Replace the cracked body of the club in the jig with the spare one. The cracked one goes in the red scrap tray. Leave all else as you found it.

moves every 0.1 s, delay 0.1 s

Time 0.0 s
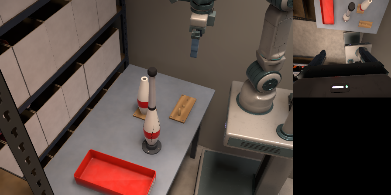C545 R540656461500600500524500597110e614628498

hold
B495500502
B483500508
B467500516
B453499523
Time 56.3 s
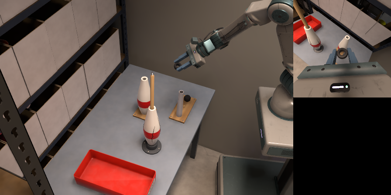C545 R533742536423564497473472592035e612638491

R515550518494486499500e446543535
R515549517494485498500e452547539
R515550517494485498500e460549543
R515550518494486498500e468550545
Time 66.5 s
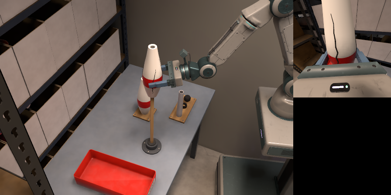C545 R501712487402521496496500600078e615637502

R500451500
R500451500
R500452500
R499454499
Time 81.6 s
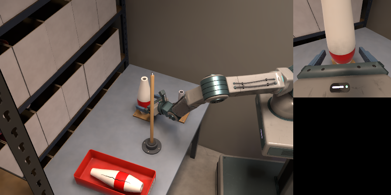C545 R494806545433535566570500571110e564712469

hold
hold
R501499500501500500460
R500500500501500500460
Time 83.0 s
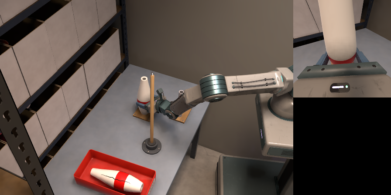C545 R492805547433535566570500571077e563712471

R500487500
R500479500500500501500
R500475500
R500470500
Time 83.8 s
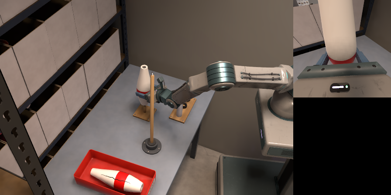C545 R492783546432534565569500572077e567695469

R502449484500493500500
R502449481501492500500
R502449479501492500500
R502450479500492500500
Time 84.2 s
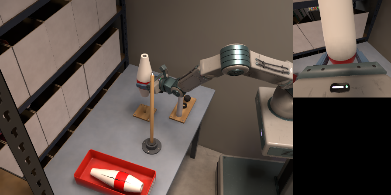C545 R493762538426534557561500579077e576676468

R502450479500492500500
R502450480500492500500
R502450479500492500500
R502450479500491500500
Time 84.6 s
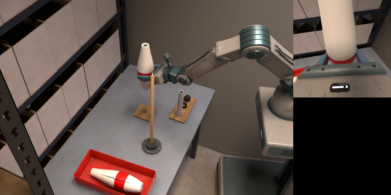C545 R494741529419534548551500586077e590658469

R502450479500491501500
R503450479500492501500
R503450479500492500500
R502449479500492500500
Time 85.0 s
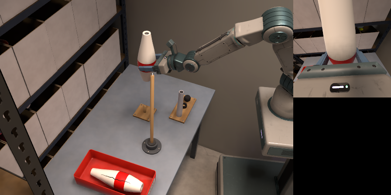C545 R495720520414534538540500592077e606644473

R502449479500491500500
R502450479500491500500
R503450478499492500500
R503451476500491500500
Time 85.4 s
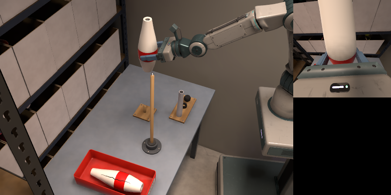C545 R496698511410534527528500596077e622635478

R504454473500489500500
R504464466500486500500
R505475461499485500500
R505487463500486500500
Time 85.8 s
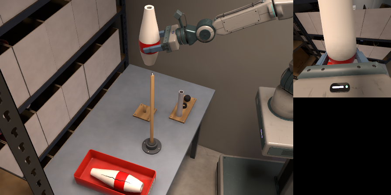C545 R498681498407535511511500599077e634630484

R505495470500488501500
R504499481500492501500
R502500491
R501500495
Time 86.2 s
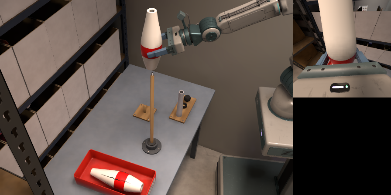C545 R500679488406534497497500600077e638629491

hold
hold
hold
hold
R501508499
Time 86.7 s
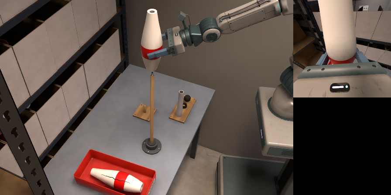C545 R500679487406534497496500600077e638629491

R503517499
R502521499
R501521500
R500522500
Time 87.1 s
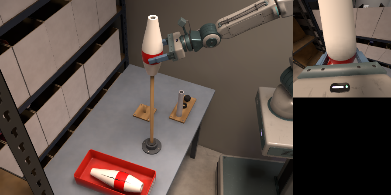C545 R501686487406534497497500600077e636629490

R500524500
R500531500
R500538501
R500545501
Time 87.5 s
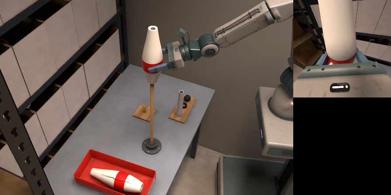C545 R501698487406534497497500600077e631631489

R500548500
R500550500e468513490
R500550500500499499500e466515490
R500550500
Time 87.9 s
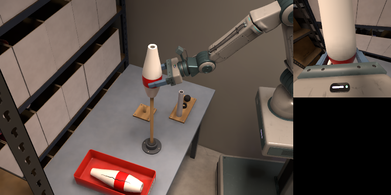C545 R501718487406534497496500600077e620635486

R500549501500500500500
R500549500
R500549500
R500549500
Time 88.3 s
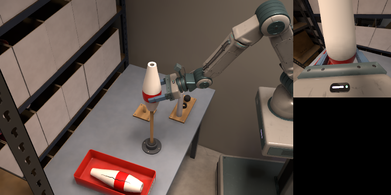C545 R500739487406534496496500600077e604643483

R500550500
R500549500
R500549500
R500549500
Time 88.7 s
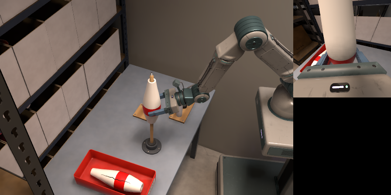C545 R500760487406534496496500600077e588656480

R500550500
R500549500e472543494
R500548500e475544494
R500546500e478543496
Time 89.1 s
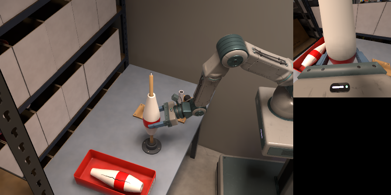C545 R500781487406534496496500600077e575673478

R501543500e482539497
R501533500
R500522500
R500510500
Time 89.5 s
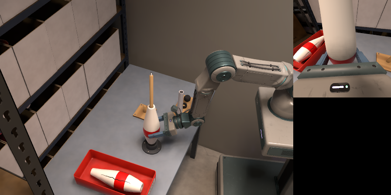C545 R500797487406534496496500600077e568690476

hold
hold
R500501500500500500523
hold
R500501500
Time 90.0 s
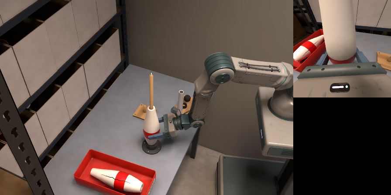C545 R500798487406534497496500600077e567692476

hold
hold
hold
hold
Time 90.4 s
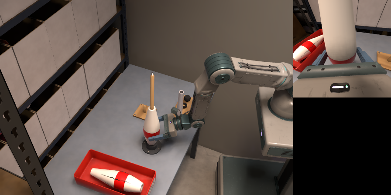C545 R500799487406534497496500600100e567692476

hold
hold
R506500500
R515500501
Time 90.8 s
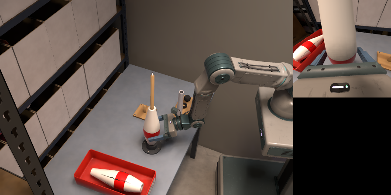C545 R501799487406534497496500600100e567693476

R524500501
R530500501500500500497
R536501505500501499500
R541502513500502498489
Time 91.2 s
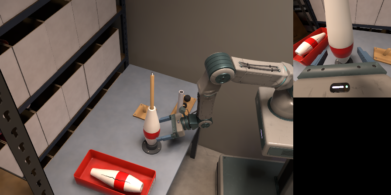C545 R511799488406534497496500600097e567692476

R542504525499505496500
R540507535499507494492
R537508541500508493500
R537508542500509493491
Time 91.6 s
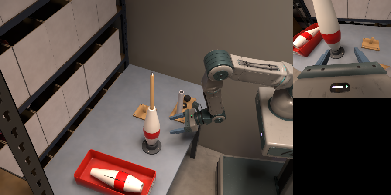C545 R529801499409541504504500600080e566692480

R536508543499509493500e497506520
R536509543499509493491e496506521
R535510544499509493500
R533510544499509493490
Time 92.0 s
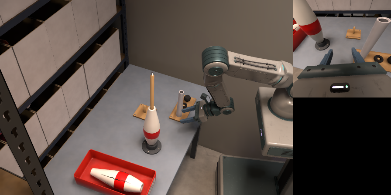C545 R544804517415550515517500599062e565694489

R532512546498509493500
R529513547498509493492
R524515547498509492500
R517517547498509492500
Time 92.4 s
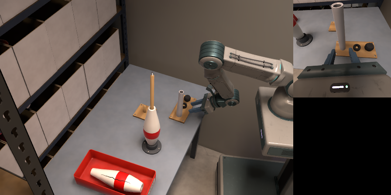C545 R557810537423559524530500595044e564697503

R503517539498507495500e502507520
R488516526499504497500
R484512513
R490506505
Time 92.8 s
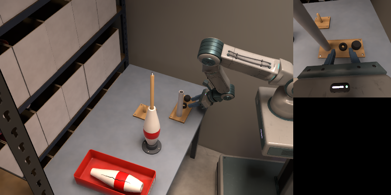C545 R556817551429564529537500593044e565700512

R496502502
hold
hold
hold
hold
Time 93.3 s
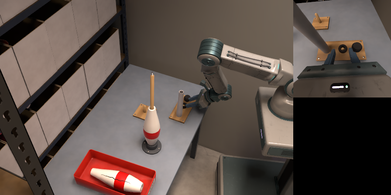C545 R554818552429565529538500593044e565701512

R492508504
R485516508
R484518508
R489514506
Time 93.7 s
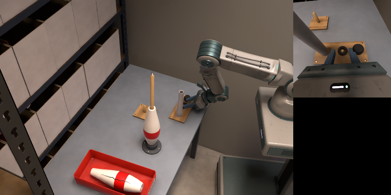C545 R550822554429564529538500593044e564703513

R494508503
hold
hold
R500500500500500500460
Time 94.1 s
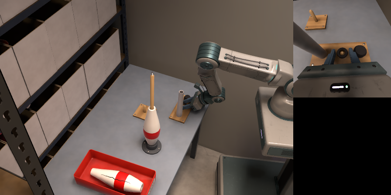C545 R548825555429565529538500593044e564707514

R500500500500500500460
R500500500500500500465
hold
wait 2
R500491500
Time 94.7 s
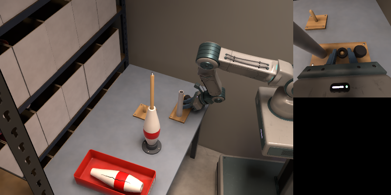C545 R548825555429564529538500593035e564707514

R502481499
R511472495498498501500
R519469491497495502500
R523475488493491502500e509482514
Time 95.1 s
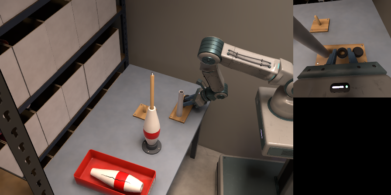C545 R551816554428564527536502593035e565700514

R522482484490487502500
R517479479489484502500
R511470476491484501500
R501460474493486501500e514461492
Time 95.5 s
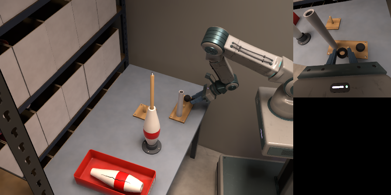C545 R559806546424565504518515597035e569692520

R492455474496488500500e517452479
R485453476499491500500e522447471
R481452479501494500500e527446468
R478452480502495500500e532448467
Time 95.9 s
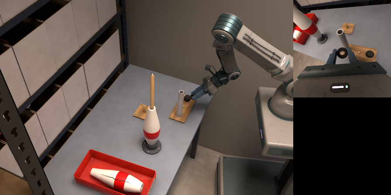C545 R555788536424564490503519598035e577673513

R477453481503496501500e537451469
R477454481503496501500e541455472
R476453481503497501500e544459475
R476453482503497500500e547463479
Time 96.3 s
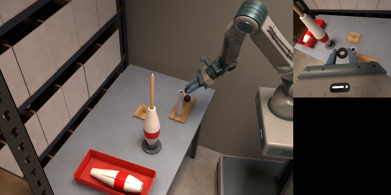C545 R546768527424564488496515599035e592652500

R476453482503496500500e547468485
R477453482502496501500e547473490
R477453482502497501500e544478494
R477453481503497501500
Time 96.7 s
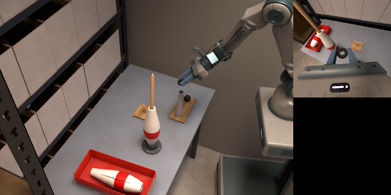C545 R536748520425564486491511599035e612638493

R476453481503496501500
R476453481503496501500
R476453482503497501500
R477453481503497501500
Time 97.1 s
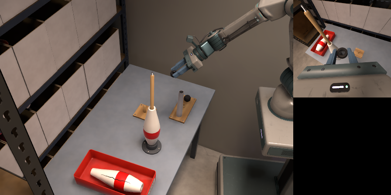C545 R526728511425564485486507599035e628632493

R476453481503496501500
R476453481502496501500
R475456479502496501500
R473462473502494501500
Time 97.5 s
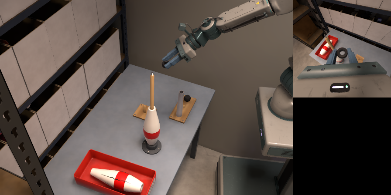C545 R516709503425564484481503598035e635630492

R471471467502491501500
R474484467501490500500
R479495471500492500500
R487499482500495501500
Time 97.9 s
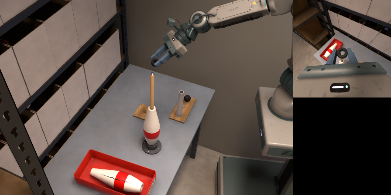C545 R505699490427565476469500595035e630631489

R494500491500497501500
hold
hold
hold
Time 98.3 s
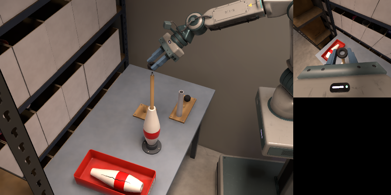C545 R503699486428564473465500594035e627632488

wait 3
R501508499
R501517499500500499500
R501522500
R500522500
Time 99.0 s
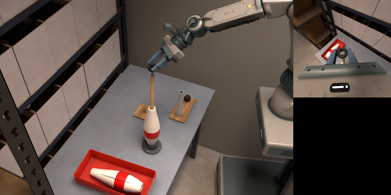C545 R503702486428564473465500594035e626632487

R501522500
R500523500
R500531500
R500540500
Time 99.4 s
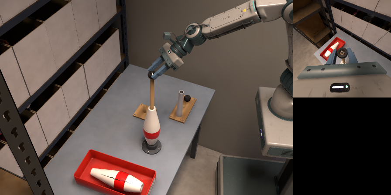C545 R503711486428564473465500594035e622634487

R500547501e476511496
R500549501
R500550500
R500550500
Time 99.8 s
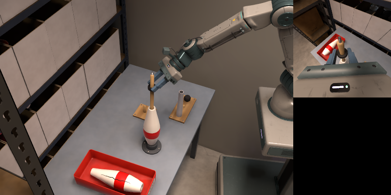C545 R503730486428564473465500594035e613638486

R500548500
R500544500e470521489
R500534500e477518490
R500523500e485513493
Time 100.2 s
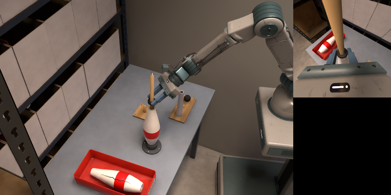C545 R503750486428564473466500594035e600646483

R500511501e493506497
Re497502499
hold
hold
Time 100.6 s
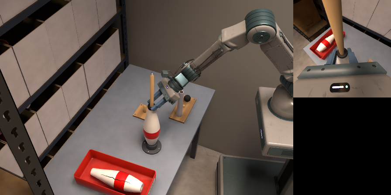C545 R503756487428564473466500594035e595650481

R500500500500500499522
hold
hold
hold
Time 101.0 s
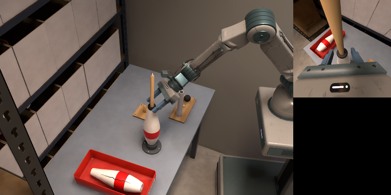C545 R503756486428565473466500594057e595650481

R502500501
R509500503
R519501507
R530505512500501500500
R537513517500502500500
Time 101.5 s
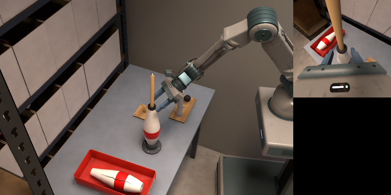C545 R508757489428564474466500594057e597648482

R537523520499505500500
R534531522498507500500e485512498
R533535522498507499500e478519498
R533536521499507499500
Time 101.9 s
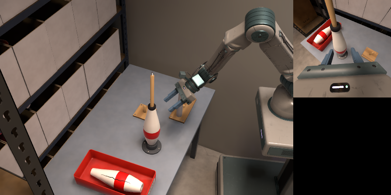C545 R523767497426564478473502596057e595650482

R533535522499507500500
R532535522498507500500
R532536523498508499500
R531537523499509499500
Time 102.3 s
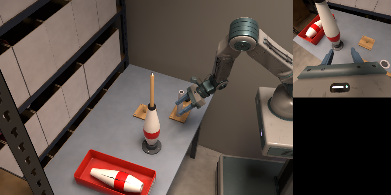C545 R537782507425564485483504599057e584660484

R528537524499509500500e469544513
R525538526499510500500
R521540529500511500500
R517541530501512500500
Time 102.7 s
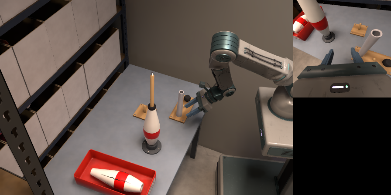C545 R548798518424564495498505600057e571678490

R511541532502513500500
R505539533503514500500e487545514
R500534529503513499500e491534507
R496526523503510499500
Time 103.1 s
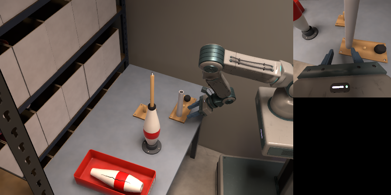C545 R552815531424564511517502599057e563698499

R496515514502506499500
R498506506501503500500
R499501502
hold
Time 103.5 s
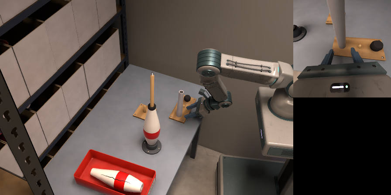C545 R551820536426564519524500597057e562705500

hold
R500500500
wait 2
R491500502
R482500505
